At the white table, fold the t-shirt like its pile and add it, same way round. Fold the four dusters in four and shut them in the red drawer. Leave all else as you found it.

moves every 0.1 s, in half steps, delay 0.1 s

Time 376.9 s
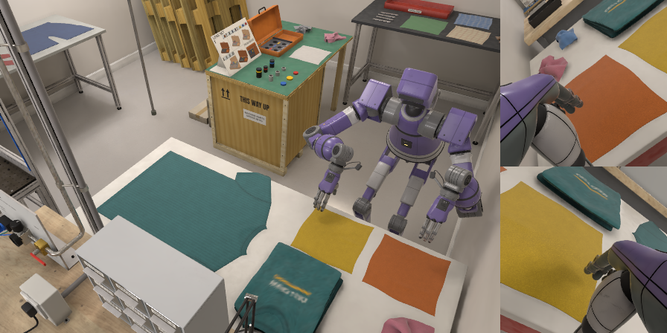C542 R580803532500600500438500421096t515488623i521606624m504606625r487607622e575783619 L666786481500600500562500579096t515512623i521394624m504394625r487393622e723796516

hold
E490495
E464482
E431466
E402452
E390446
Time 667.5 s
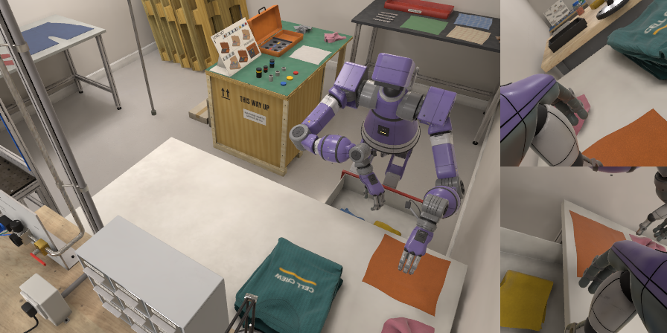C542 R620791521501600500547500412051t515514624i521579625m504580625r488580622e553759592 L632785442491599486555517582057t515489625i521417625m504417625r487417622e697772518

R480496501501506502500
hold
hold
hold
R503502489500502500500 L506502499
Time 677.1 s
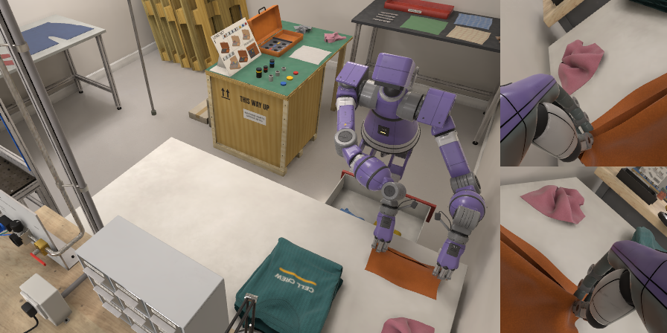C542 R620795467500600499460499409000t516542623i521557626m504557625r488552622e594742557 L662795439499600499551501586000t516456621i521443625m504445623r487446622e712770520

R458446518496510502500e446464509 L459446517495502503500
R452458521496510502500e446474513 L452458521495502503500
R451472524496508502500m500496498e448486517 L451472524496502502500
R448482526496506502500 L448482526496502502500
R445488529496506502500 L447488528
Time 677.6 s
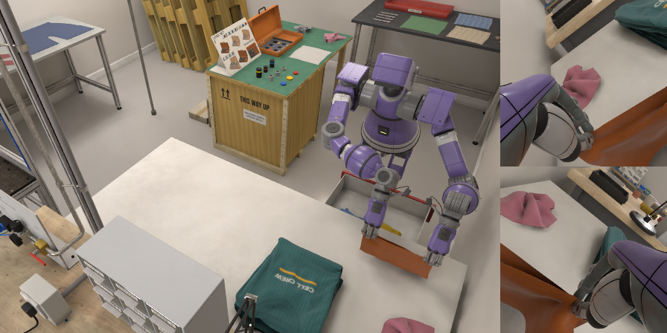C542 R609783472498600495452495413000t516542623i521557625m504557625r488552622e580735560 L651783444497600495553505585000t516456621i521443625m504445623r487446622e708769518

R442492531498506501500 L444490530497502504500
R442492531499504503500 L440492532497502504500
R438492533499504503500 L439494535496502502500
R437496536496504502500 L439494535
R439498535496504502500 L439498535496500502500
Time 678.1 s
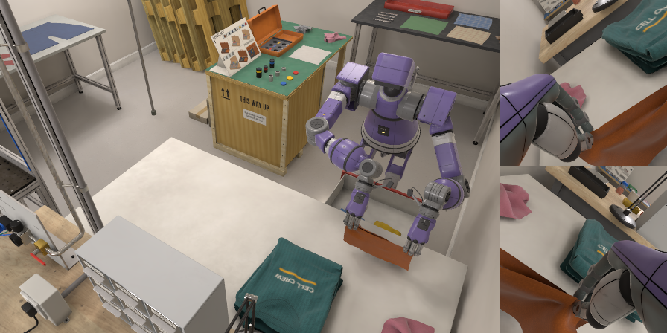C542 R591780481495600492447491415000t516542623i521557625m504557625r488552622e562735570 L634780454495600492554509584000t516456621i521443625m504445623r487446622e699772518

R439500535 L439500535
R443500533498502501500 L443500533497502504500
R441502534496502502500 L443500533
R444502535 L444502535496500502500
R444502535499500503500e461496546 L444502535
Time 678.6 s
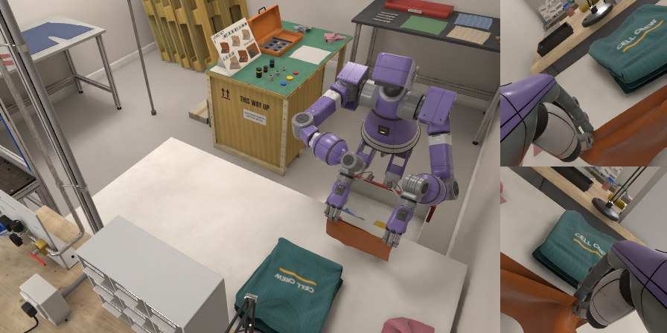C542 R575780491493599489446487417000t516542623i521557625m504557625r488552622e550737582 L618780463493599490554512583000t516456621i521443625m504445623r487446622e689775520

R445502534497500504500e463494545 L447502533496500502500
R452502528 L453502530
R462502523498500501500 L463504524498500501500
R475502516 L475502516
R487502509 L487502509
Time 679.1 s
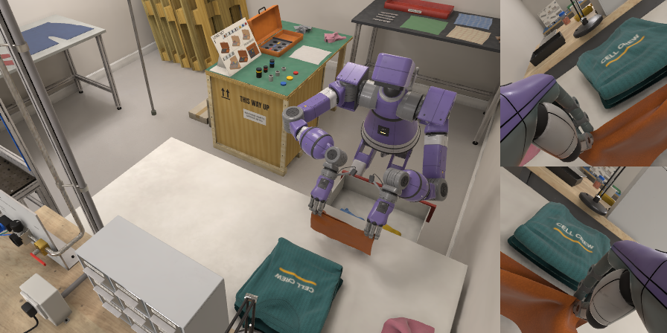C542 R563780498491599487446484417000t516542623i521557625m504557625r488552622e543737592 L605780471492599487554515583000t516456621i521443625m504445623r487446622e680777522

L496500502
hold
hold
hold
hold
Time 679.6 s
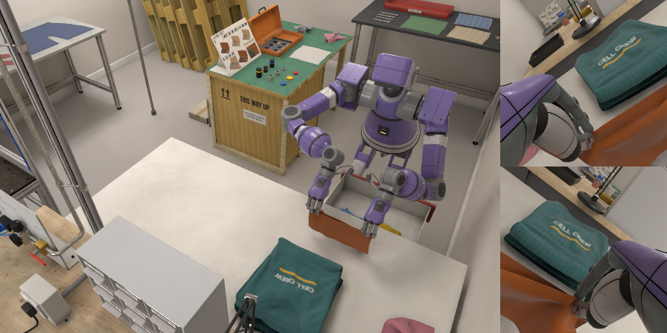C542 R562780499491599487446485417000t516542623i521557625m504557625r488552622e543737593 L604780472492599487554515583000t516456621i521443625m504445623r487446622e680777522

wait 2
L500500500498500501500
R495500496496500502500 L497496495495500503500
R493500490491500505500 L495494491493500504500
R491502487488500507500 L491492487489500508500
R491504487485500510500 L490490485483500511500
R492504489482500512500 L492490489482500512500
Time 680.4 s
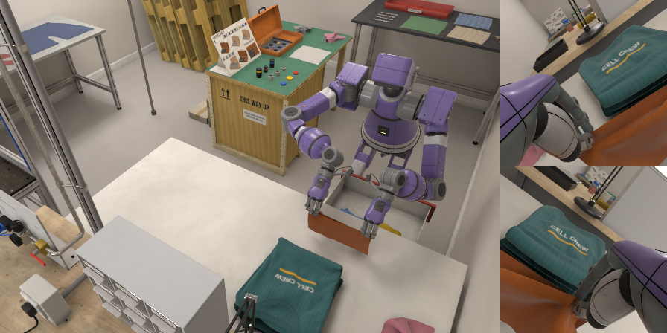C542 R560780496488597481447477418000t516542623i521557625m504557625r488552622e543739593 L602779469487597480553524582000t516456621i521443625m504445623r487446622e681778523

R495502491478500514500 L494492492480500513500
R495506496478500514500 L498496496478500514500
R500508500478500514500e499518512 L501502502478500514500
R504512507480500513500 L506508506480500513500
R509516513480500513500 L508512511480500513500
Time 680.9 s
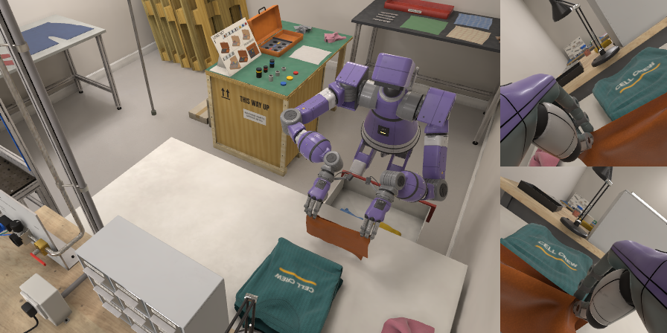C542 R559781494477590464451457424000t516542623i521557626m504557625r488552622e543743596 L601777467477590464549543576000t516456621i521443625m504445623r487446622e686782527

R511520517483500511500 L511514517483500511500
R512520518486500508500 L513514520487500509500
R515520524491500505500 L515514524491500505500
R518520529495500503500 L517518527495500503500e531512524
R518518529496500502500 L519516526496500502500
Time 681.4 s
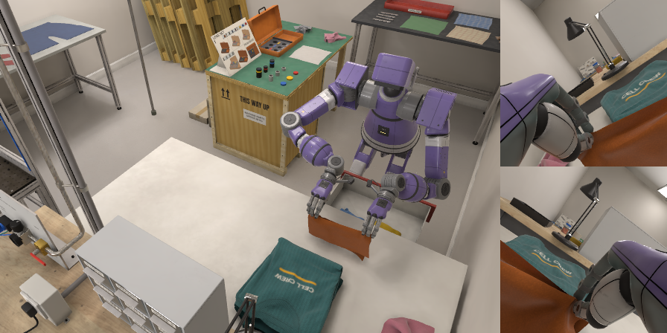C542 R562786499469582452455443431000t516542622i521557626m504557625r488552622e543750600 L604780471469582452545557569000t516456621i521443625m504445623r487446622e693788535

R518518529 L520516528
R517518527e499508507 L519516526
R514514522 L515516524
R511510517 L511512517
R508506511 L508508511
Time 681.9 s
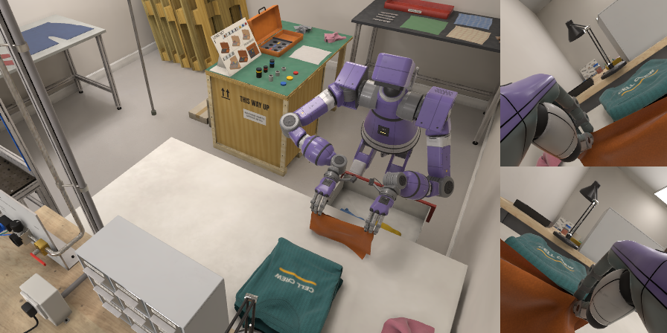C542 R567790506469581451456441432000t516542622i521557626m504557625r488552622e543753604 L609785479468581451544559568000t516456621i521443625m504445623r487446622e701791542

R506504506 L506504506
hold
hold
hold
hold
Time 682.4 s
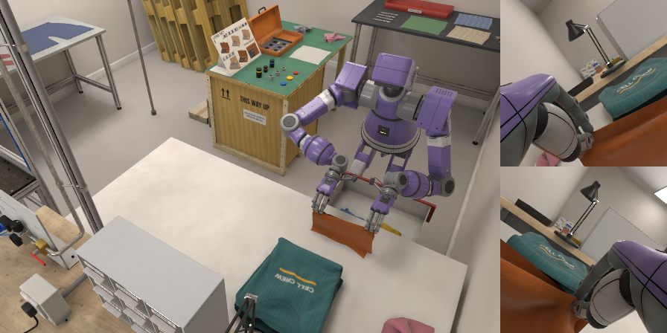C542 R568791507469581451456442432000t516542622i521557626m504557625r488552622e543754604 L610786480468581451544559568000t516456621i521443625m504445623r487446622e702791543

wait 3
R499490503504500498500 L501492502504500498500
R500480504507500496500 L502484504509500495500
R504468507512500493500 L504472507514500492500
R506460508518502488500 L506466508517500489500
R508460511522500486500e490460490 L508466511520500487500
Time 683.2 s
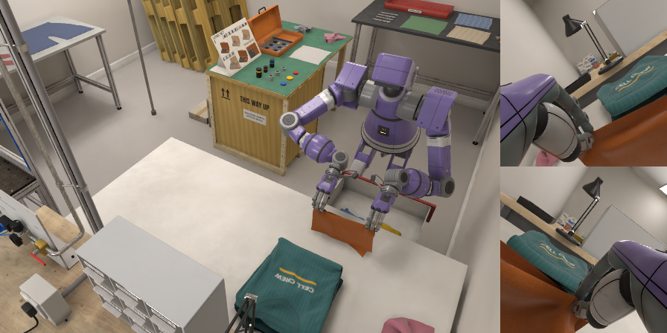C542 R568787508471584455454446429000t516542622i521557626m504557625r488552622e542751604 L610783481471585456546553571000t516456621i521443625m504445623r487446622e700790540

R509468513522500486500 L509474513522500486500
R509476518522500486500 L510482515524500485500
R512484518524500485500 L512490518524500485500
R513490520524500485500 L514494522523500483500
R516492521525500484500 L515494524525500482500
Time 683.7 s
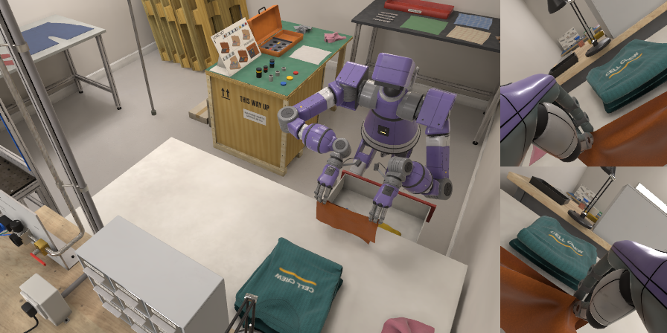C542 R571780513483595474448469420000t516542623i521557625m504557625r488552622e540743601 L614777486483595474551531580000t516456621i521443625m504445623r487446622e693785531

R513496520525500484500 L513494520525500484500
R511498517524500485500e498480492 L510498515524500485500
R506502511522500486500 L507506510522500486500
R503506505520500487500 L505514504520500487500
R503508501518500491500 L501516502517500489500
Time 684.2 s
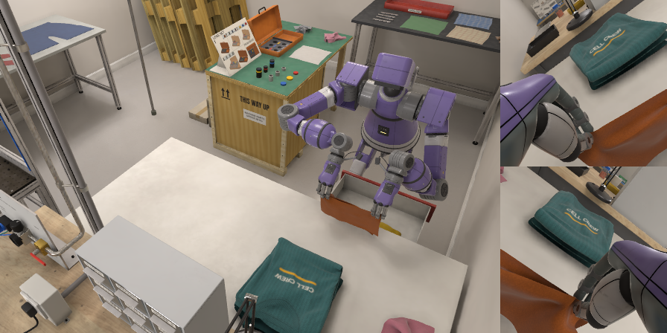C542 R575779519499600497445497416000t516542623i521557625m504557625r488552622e540739599 L617777492498600497554503584000t516456621i521443625m504445623r487446622e684781526

R501508502512500493500 L500514500511500492500
L500508500
L500502500502500499500
hold
R499500498 L500500500
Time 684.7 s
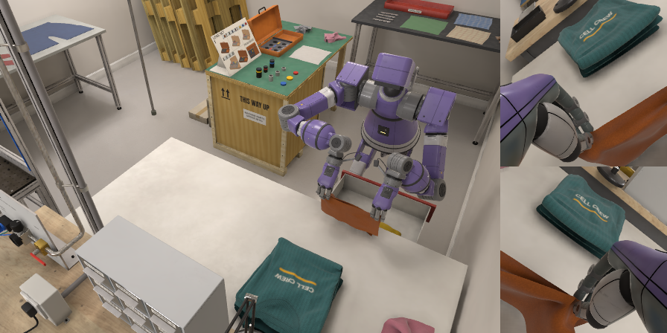C542 R576781520503600504446505416000t516542623i521557625m504557625r488552622e541739598 L618780492503600504554495584000t516456621i521443625m504445623r487446622e683780526

hold
hold
hold
hold
hold
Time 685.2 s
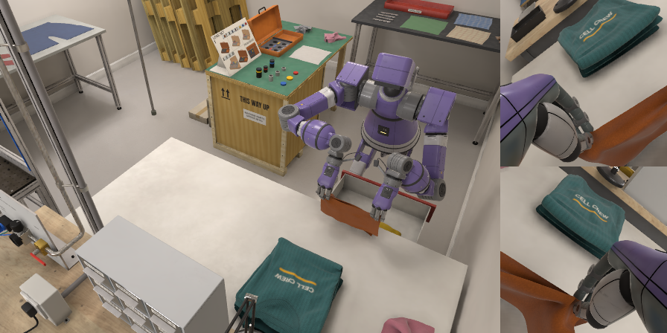C542 R575781519503600504446505416000t516542623i521557625m504557625r488552622e541739598 L618780492503600504554495584000t516456621i521443625m504445623r487446622e683780526

hold
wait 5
R496502493504500498500 L496500493504500498500
R491504487507500496500 L492500486505500497500
R487506480508500494500 L486502478509500495500
R484510475510500493500 L484504475511500492500
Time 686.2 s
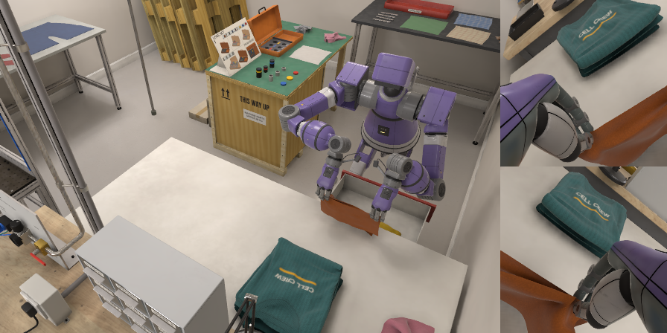C542 R575781518504600507446508417000t516542623i521557625m504557625r488552622e541738597 L617780491504600507554492584000t516456621i521443625m504445623r487446622e682779525

R482516475512500493500 L484512475513500491500
R483520477514500492500 L485522476512500493500
R485522476511500492500 L485530476511500494500
R485524476510500493500 L485532476510500493500
R482524475511500494500 L482528475510500493500
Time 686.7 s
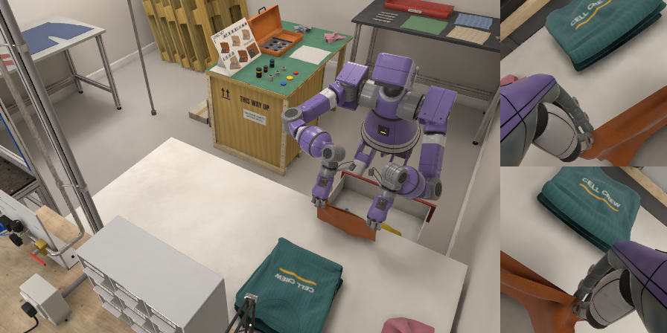C542 R570786511512597519447522418000t516542623i521556625m504557625r488552622e545739590 L612785484512597519553478582000t516456621i521443625m504445623r487446622e674774521

R481522474511500494500 L481526474511500494500
R481522474508500494500 L483526473509500495500
R483524473508500494500 L483528473508500494500
R483526473509500495500 L483526473508500494500
R481526474507500496500 L483526473507500496500
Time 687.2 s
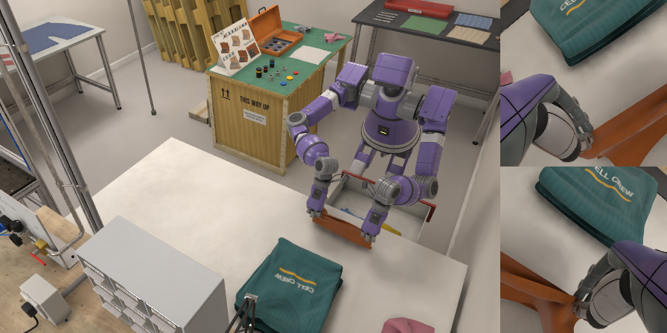C542 R566792505518595527449532421000t516542623i521556625m504557625r488552622e549741585 L608792478518595527552467579000t516456621i521443625m504445623r487446622e669771520

R482526475507500496500 L484528475507500496500e485474485
R483526477509500495500 L485528476507500496500e488470482
R485528476507500496500 L487528475507498496500e484470486
R484530475504500495500 L485530476505498497500
R483530477505500497500 L485528476504500495500
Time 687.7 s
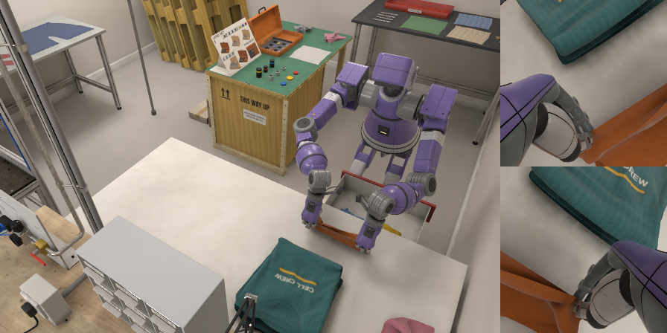C542 R562799499522591535450541424000t516542623i521556625m504557625r488552622e557741576 L604799471522591535550459576000t516456621i521443625m504445623r487446622e664763516

R486530478505500497500 L483530477
R486528478504500498500 L486528478504500498500
R487526480502500499500 L490526481504500498500
R488518482 L492520486502500499500
R494514492502500499500e589476450 L493514490502500499500
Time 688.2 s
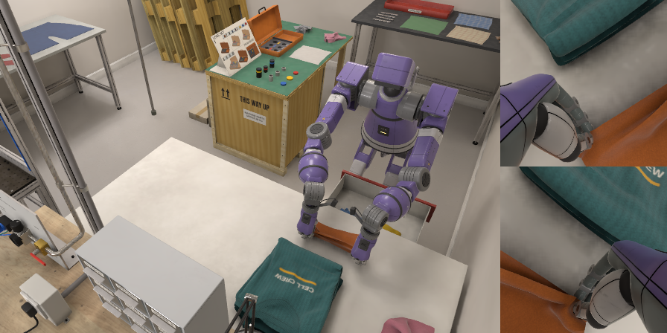C542 R558807493525589538452546425000t516542623i521556625m504557625r488552622e571741566 L600807466525589539548454574000t516456621i521443625m504445623r487446622e655754515

R498508501e564482468 L497508495
R499506503
hold
R498502501501500502500
R500500500
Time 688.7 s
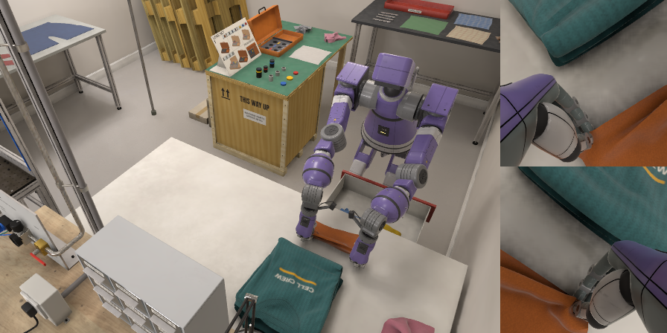C542 R557809492526588539453547426000t516542623i521556625m504557625r488552622e582738559 L599809465525588540548453574000t516456621i521443625m504445623r487446622e652751516

hold
hold
R496494493495502503500e458512518 L500494500495500503500
R497488495491502505500e412524547 L501488502491500505500
R501482506489500508500e397524562 L503482505488500507500
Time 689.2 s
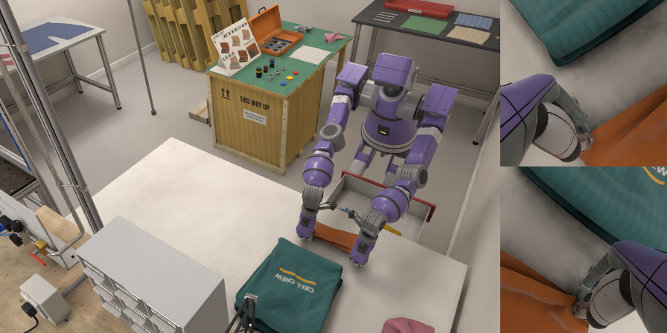C542 R557808491524590537451544425000t516542623i521556625m504557625r488552622e574740564 L599808464524590537549456575000t516456621i521443625m504445623r487446622e655755516

R506478515483500511500e404520567 L505476509483500511500
R508468514477500512500 L507470510476500515500
R509466513474500514500 L507468510475500516500
R508470514473500517500 L507468512475500518500
R507470512473500517500 L507470512474500519500
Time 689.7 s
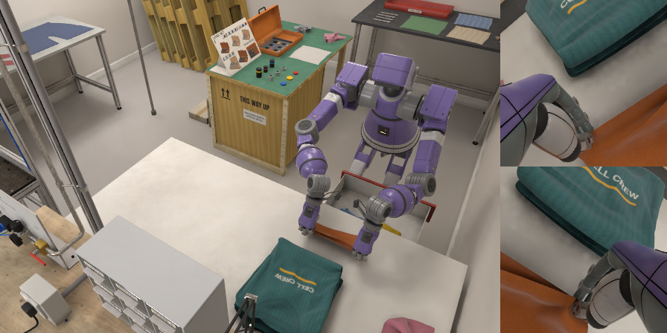C542 R558801493512597519447522418000t516542623i521556625m504557625r488552622e553743581 L600801466513597519553477582000t516456621i521443625m504445623r487446622e669768518

R508472511475500516500 L508474511475500516500
R509474513475500516500 L509474513475500516500
R509476513475500516500 L509474513473500517500
R508478514473500517500e478502535 L509476513473500517500
R508476514473500517500 L508476511475500518500
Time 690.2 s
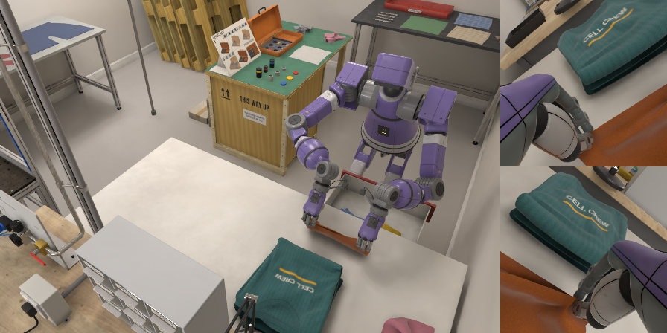C542 R560794495497600496445496416000t516542623i521556625m504557625r488552622e547745589 L602794468498600496554505584000t516456621i521443625m504445623r487446622e679776522

R508474511473498517500 L507476512474500519500
R508474511475500516500 L508474511473500517500
R507474512473500517500 L508474511473500517500
R507478512473500517500 L508478511473500517500
R507486512474500519500 L507486512473500517500
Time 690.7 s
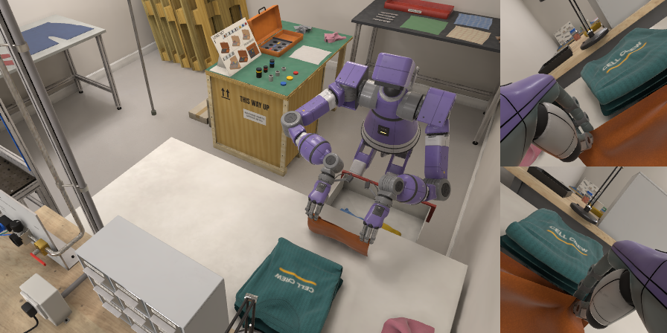C542 R561786498480593469449463422000t516542623i521556625m504557625r488552622e543748598 L603786471480593469550537578000t516456621i521443625m504445623r487446622e691783529

R506496511475500518500e500518516 L506496511475500516500
R506504508476500515500e500520513 L506502508476500515500
R505506504480500513500 L505504504480500513500e528516526
R502506504485500510500 L502506504485500510500
R501504502491500505500 L501504502489500506500
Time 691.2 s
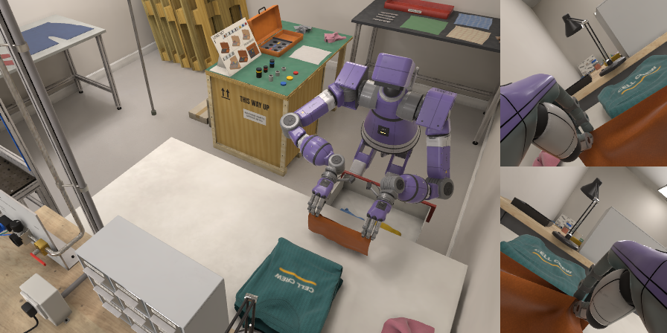C542 R562785500469582452456442431000t516542623i521557625m504557625r488552622e544752601 L605785472469582452544558569000t516456621i521443625m504445623r487446622e697788536

R501504502496500502500 L501504502
hold
hold
hold
hold
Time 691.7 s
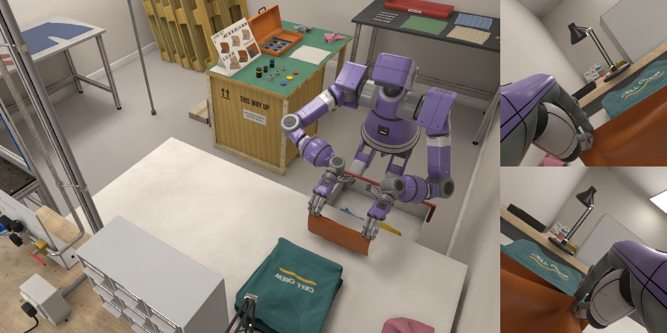C542 R562785500466579448457438434000t516542623i521557625m504557625r488552622e544754602 L605785472467579448543562566000t516456621i521443625m504445623r487446622e698789538

hold
hold
hold
hold
hold
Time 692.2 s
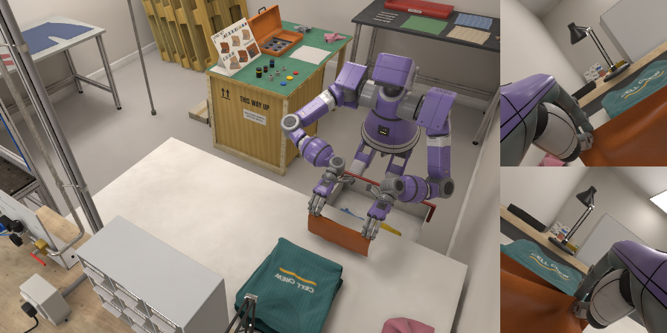C542 R562785500466579448457438434000t516542623i521557625m504557625r488552622e544754602 L605785472467579448543562566000t516456621i521443625m504445623r487446622e698789538

hold
hold
hold
hold
hold
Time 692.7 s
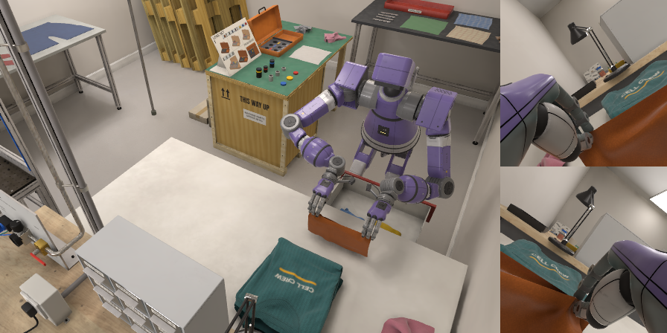C542 R562785500466579448457438434000t516542623i521557625m504557625r488552622e544754602 L605785472467579448543562566000t516456621i521443625m504445623r487446622e698789538

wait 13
Lt501492497
hold
hold
hold
hold
hold
hold
hold
hold
hold
R500504500 L501506502
R501510502 L501512502
R502520504 L501520502
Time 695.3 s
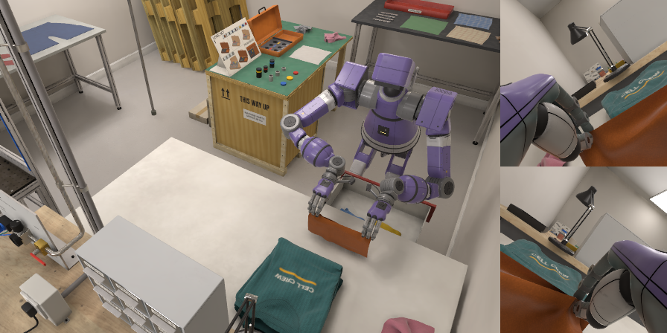C542 R562786500466579448457438434000t516542623i521557625m504557625r488552622e544754602 L605786473467579448543562566000t516455621i521443625m504445623r487446622e698789538

R502526504 L502524504502500499500
R501528502504500495500 L502528504505500497500
R501530502508500494500 L501530502509500495500
R500530500512500493500 L500532500512500493500
R500532500514500492500 L500530500514500492500
